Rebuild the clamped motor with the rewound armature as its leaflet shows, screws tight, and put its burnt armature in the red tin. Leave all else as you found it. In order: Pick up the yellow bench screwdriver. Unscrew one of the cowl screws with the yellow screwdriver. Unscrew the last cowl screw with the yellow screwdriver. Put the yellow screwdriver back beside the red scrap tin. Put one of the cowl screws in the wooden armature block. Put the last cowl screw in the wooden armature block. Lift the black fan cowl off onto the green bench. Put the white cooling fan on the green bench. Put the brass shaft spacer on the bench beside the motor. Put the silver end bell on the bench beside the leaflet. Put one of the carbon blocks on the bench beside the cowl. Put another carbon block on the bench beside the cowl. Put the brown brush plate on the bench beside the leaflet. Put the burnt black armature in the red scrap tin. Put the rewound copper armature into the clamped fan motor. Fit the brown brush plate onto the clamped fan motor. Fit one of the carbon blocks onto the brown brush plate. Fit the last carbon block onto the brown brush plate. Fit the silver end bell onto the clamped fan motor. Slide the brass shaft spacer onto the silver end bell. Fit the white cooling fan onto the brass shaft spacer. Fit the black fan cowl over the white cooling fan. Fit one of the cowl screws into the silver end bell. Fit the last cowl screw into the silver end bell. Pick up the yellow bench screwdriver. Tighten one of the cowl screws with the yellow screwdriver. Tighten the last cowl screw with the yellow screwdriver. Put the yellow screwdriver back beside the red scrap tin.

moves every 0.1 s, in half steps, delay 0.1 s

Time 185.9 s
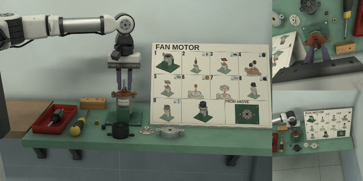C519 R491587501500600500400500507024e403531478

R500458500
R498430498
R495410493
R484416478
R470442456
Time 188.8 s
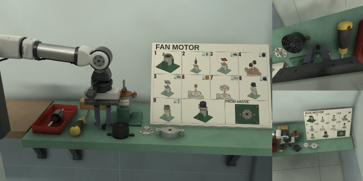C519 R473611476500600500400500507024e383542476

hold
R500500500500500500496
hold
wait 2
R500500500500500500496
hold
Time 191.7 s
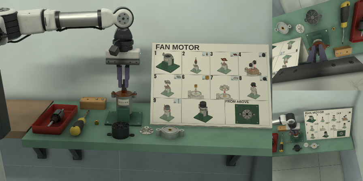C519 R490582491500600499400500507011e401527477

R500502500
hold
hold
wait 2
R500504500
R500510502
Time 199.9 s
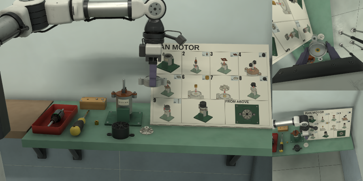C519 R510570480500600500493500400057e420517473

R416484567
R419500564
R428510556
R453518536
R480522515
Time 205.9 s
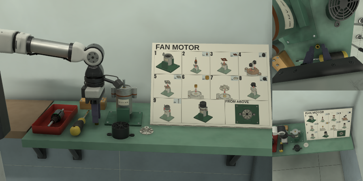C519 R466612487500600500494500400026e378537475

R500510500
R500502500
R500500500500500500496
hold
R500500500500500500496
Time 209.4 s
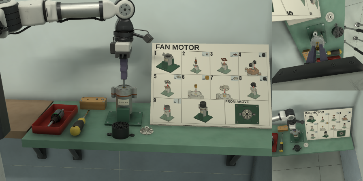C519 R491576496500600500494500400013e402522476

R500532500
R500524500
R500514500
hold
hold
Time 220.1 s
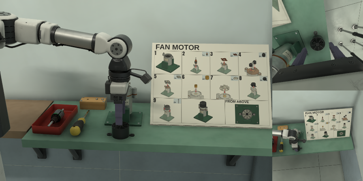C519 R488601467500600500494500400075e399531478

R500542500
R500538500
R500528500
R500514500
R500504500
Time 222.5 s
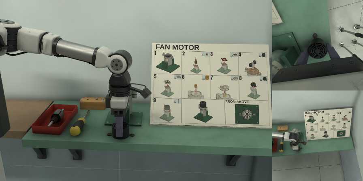C519 R488611467500600500494500400057e400535478

R501414504
R501402508
R503396516
R502396526
R502402538
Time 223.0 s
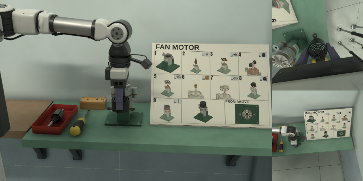C519 R489583470500600500494500400057e398521476

R503410552
R503428570
R506450586
R507478590
R505502582
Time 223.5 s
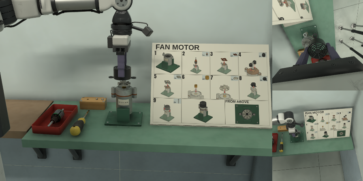C519 R490566489500600499494499400057e401515475

R503518552
R502522522
R501516504
hold
hold
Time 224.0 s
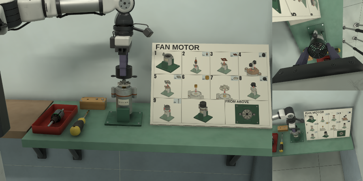C519 R491570496500600500494500400057e402518476

hold
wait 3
R500514500
R500528500
R500536500
R500536500
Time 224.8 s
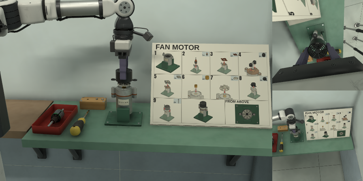C519 R491574496500600500494500400057e402519476

R500532500
R500524500
R498514500
hold
hold
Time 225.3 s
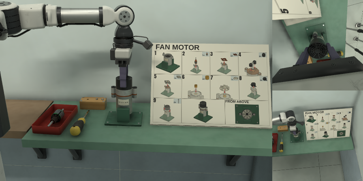C519 R491580496500600500494500400057e402522477

R500504500500500500518
hold
hold
hold
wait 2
R500484500
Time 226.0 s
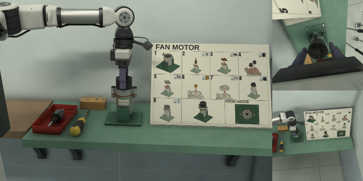C519 R491580496500600500494500400075e402523477

R500458500
R498444502500476500496
R497444505500436500500
R489452510500406500500
R481462519500396502500
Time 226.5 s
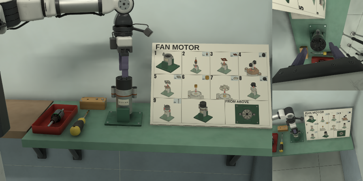C519 R490568497500600500534500406071e401515475

R472474527500394502496
R467486532500394500500
R465494536500394500496
R463498536500394500500e479490493
R463500536502394500496e479492493
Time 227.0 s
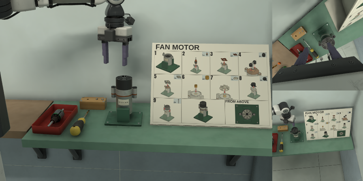C519 R481564506500600500597500477063e396509473

R463500536500394500500
R463500534500394502496
R463502534500394502500e482502499
R465506534502394500496e483514505
R467514534500394500500
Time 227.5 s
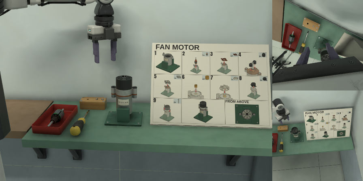C519 R471564515500600500573500569051e391509472

R467524532500396500496
R472532527500398502500
R474552525500422500496
R476576524500462500500
R479596520500492500496
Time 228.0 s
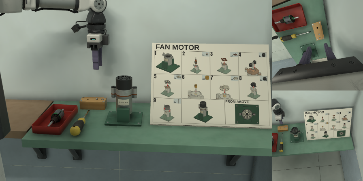C519 R464577523500600500506500600043e388512473

R486602512
R493592507502500500496
R496570503e505522507
R500544500500500500496
R500518500
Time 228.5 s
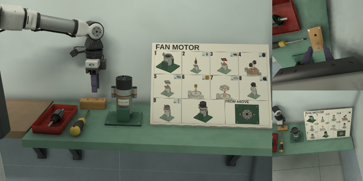C519 R462598525500600500506500600031e388521475

R500504500500502500496
hold
R500500500500500500496
hold
R500500500500500500496
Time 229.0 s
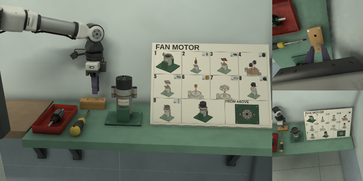C519 R462598525500600500507500600023e388521475

hold
R500500500500500500496
hold
hold
R500516500
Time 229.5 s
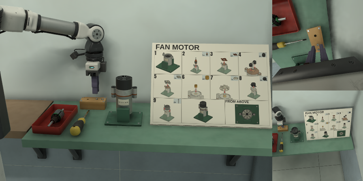C519 R462598525500600500507500600015e388521475

R502534498
R502538498
R500530500
R500516500
R500506500
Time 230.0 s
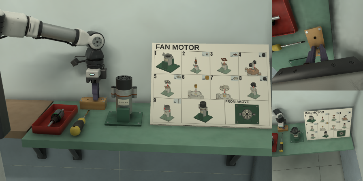C519 R462606525500600500507500600015e389524476

hold
R500502500500500500496
hold
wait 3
R500502500500500500497
hold
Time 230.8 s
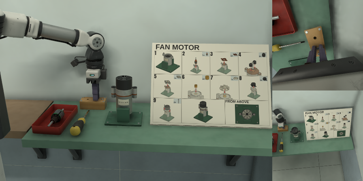C519 R462606525500600500507500600008e389525476

R500502500500500500497
hold
hold
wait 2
R500476500
R500448500
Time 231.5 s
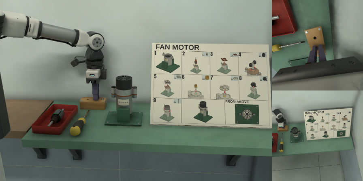C519 R462604525500600500507500600008e389524476

R502420498
R503408493
R510402486
R518402477
R530412459
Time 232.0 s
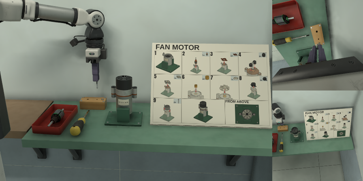C519 R464580522500600500507500600008e388511473

R539428441
R549450427
R554472420e516488497
R552494422e517512507
R547510431e519512507
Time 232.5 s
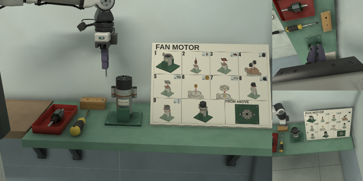C519 R476568503500600501507499600008e391505471

R529518457e515508506
R511520482
R501516496
hold
hold
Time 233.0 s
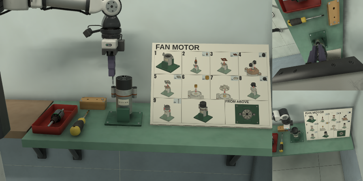C519 R480572497500600500507500600008e393506472

hold
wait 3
R502512500
R502524500
R502518500
R500506500
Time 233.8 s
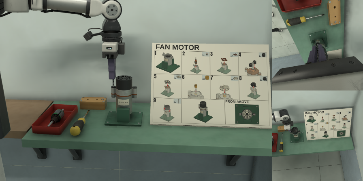C519 R481575497500600500507500600008e393508472

R500500500
hold
R500502500
R500514500
R500526500
R500530500
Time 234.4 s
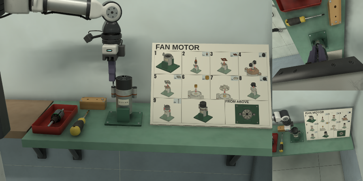C519 R481577497500600500507500600008e394508472

R500526500
R500514500
hold
hold
R500504500500500500514
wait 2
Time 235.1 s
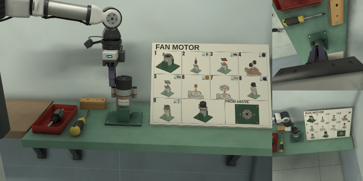C519 R481581497500600500507500600008e394511473

hold
R500500500
hold
R500486500500504500500
R500464500500508500500
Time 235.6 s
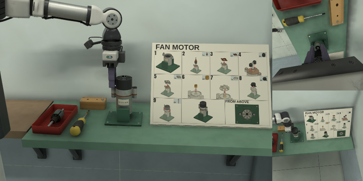C519 R481582497500600500507500600022e394510473

R497456507500532500500
R494466515500570500500
R492482524500596500497
R488490528500606500500
R486496529500606500500
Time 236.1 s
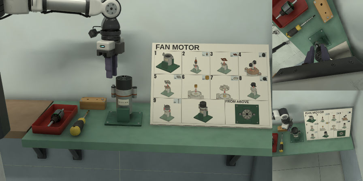C519 R479573501500600500559500581022e392511473

R487500531500606500500
R487502531500606500497
R487502531500608500500
R487504531500608500500
R487508531500606500500
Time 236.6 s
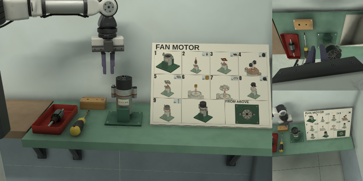C519 R476573509500600500600500495016e391517475

R488510528500606500500
R488512528500608500500
R488516526500608500497
R488518526500606500500
R490524524500602500497
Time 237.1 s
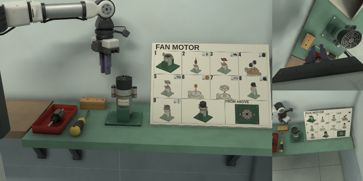C519 R472577516500600500550500413016e391523476

R490528524500592498497
R490548526500566498497
R488574528500532500497
R489584522500510502497
R494570511
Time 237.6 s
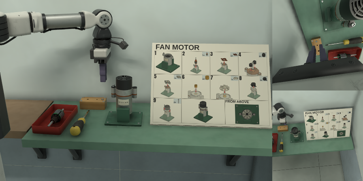C519 R469590523500600499493499400013e392532477

R499544504
R500518500
R500504500
hold
hold
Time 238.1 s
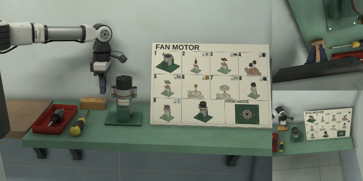C519 R469598524500600500493500400013e392535477

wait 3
R500516500
R500534500
R500538500
R500530500
R500516500
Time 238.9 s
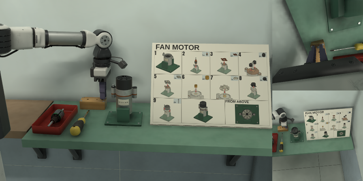C519 R469605524500600500493500400013e392538477

R500506500
R500502500500500500497
hold
hold
hold
R500502500500500500497
